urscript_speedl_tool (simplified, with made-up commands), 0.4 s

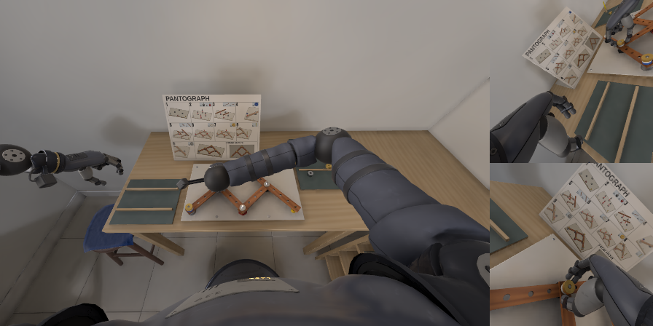R -107 571 333, 1 100 0, -19 0 98, 30, tips 15 25 124, 24 69 125, 6 69 126, -10 41 64, -22 40 57. L -475 489 311, 0 100 0, -56 0 -83, 41, tips 15 -19 124, 24 -75 125, 6 -75 125, -10 -40 65, -21 -39 59. Base. Head -9 53. Camera 640, 0 80 61, 100 0 0

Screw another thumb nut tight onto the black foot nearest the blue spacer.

right: speedl(in_tool([-0.002, -0.002, 0.000, 0.00, 0.01, -1.92]), a=5)
right: rq_move(177)
right: set_thumb([0.000, 0.000, 0.000])
right: set_index([0.000, 0.000, 0.000])
right: set_middle([0.000, 0.000, 0.000])
right: set_ring([0.001, -0.001, 0.003])
right: set_little([0.000, 0.000, 0.000])
left: speedl(in_tool([0.000, 0.000, 0.000, 0.00, 0.00, 0.00]), a=5)
left: rq_move(145)
left: set_thumb([0.000, 0.000, 0.000])
left: set_index([0.000, 0.000, 0.000])
left: set_middle([0.000, 0.000, 0.000])
left: set_ring([0.000, 0.000, 0.000])
left: set_little([0.000, 0.000, 0.000])
set_base([0.000, 0.000, 0.000])
set_head([0.00, 0.00])
